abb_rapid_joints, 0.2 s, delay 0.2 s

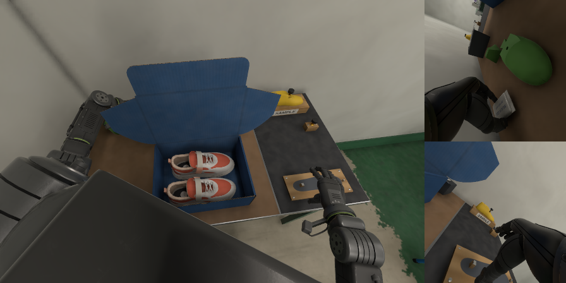R joints -25 19 -5 133 13 -41 2, 409 -174 103, 44 12 -89, 86 23 46, 81, tips 13 -10 103, 18 89 104, 3 90 105, -11 90 102, -24 88 86. L joints 4 44 16 62 81 -60 -107, 467 558 18, 38 27 -88, -59 81 0, 21, tips 12 -14 104, 12 -60 105, 5 -37 54, -8 -33 49, -18 -33 44. Torso joints 763. Base. Head 25 57. Camera 115 31 639, 49 23 -84, 43 -90 0
T_ROB_R: MoveAbsJ [-25.2,18.6,-4.8,133.3,13.1,-41.0,2.3], vmax, fine, tool0;
T_ROB_R: g_MoveTo 80.6;
T_ROB_R: Set_thumb [12.6,-10.4,103.3];
T_ROB_R: Set_index [17.7,89.0,104.3];
T_ROB_R: Set_middle [3.3,89.6,105.3];
T_ROB_R: Set_ring [-10.5,89.9,102.2];
T_ROB_R: Set_little [-23.6,87.9,85.7];
T_ROB_L: MoveAbsJ [4.2,44.4,16.5,62.1,81.1,-60.3,-107.2], vmax, fine, tool0;
T_ROB_L: g_MoveTo 21.3;
T_ROB_L: Set_thumb [11.7,-14.2,104.2];
T_ROB_L: Set_index [12.3,-59.6,105.0];
T_ROB_L: Set_middle [5.3,-36.6,53.8];
T_ROB_L: Set_ring [-8.1,-33.3,49.0];
T_ROB_L: Set_little [-17.7,-33.1,44.2];
Set_torso [762.9];
Set_base [0.0,0.0,0.0];
Set_head [25.2,57.4];

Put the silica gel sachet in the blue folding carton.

T_ROB_R: Set_thumb [12.5,-10.3,103.3];
T_ROB_L: MoveAbsJ [-2.2,49.2,21.6,76.7,81.6,-64.3,-93.6], vmax, fine, tool0;
T_ROB_L: g_MoveTo 7.8;
T_ROB_L: Set_thumb [12.4,-21.9,103.4];
T_ROB_L: Set_index [13.5,-52.1,103.8];
T_ROB_L: Set_middle [5.3,-37.8,54.6];
T_ROB_L: Set_ring [-8.1,-35.5,48.7];
T_ROB_L: Set_little [-17.9,-34.9,44.6];
Set_base [0.1,0.2,0.0];
